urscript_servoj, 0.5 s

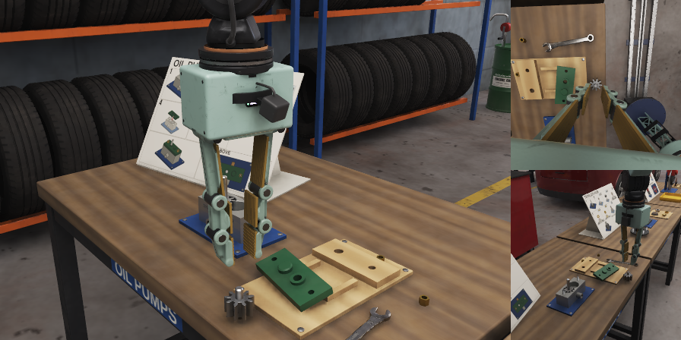R joints 1 42 107 0 31 53, 781 -7 125, 0 0 -100, -81 -59 0, 30. Torso joints 163. Base. Camera 873 -644 467, -10 93 -34, 99 11 -1
servoj([0.0104, 0.7357, 1.8609, 0.0070, 0.5491, 0.9269])
rq_move(212)
set_torso([0.163])
set_base([0.000, 0.000, 0.0000])

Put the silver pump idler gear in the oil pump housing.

servoj([0.0086, 0.7865, 1.8714, 0.0078, 0.4856, 0.9280])
